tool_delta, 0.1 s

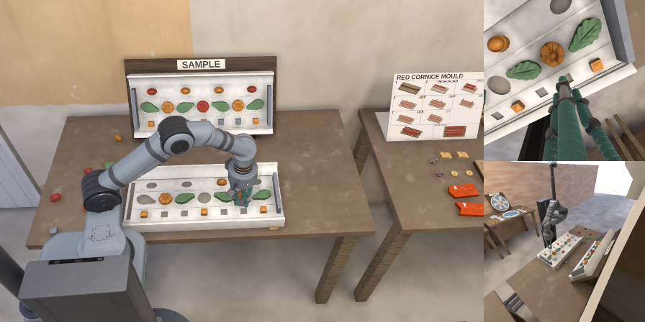R 20 1222 838, 0 100 0, 96 0 29, 27. Base. Camera 1314, 1 76 64, 100 -2 0

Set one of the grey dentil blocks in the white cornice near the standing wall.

R490506521500499498492 B500500500
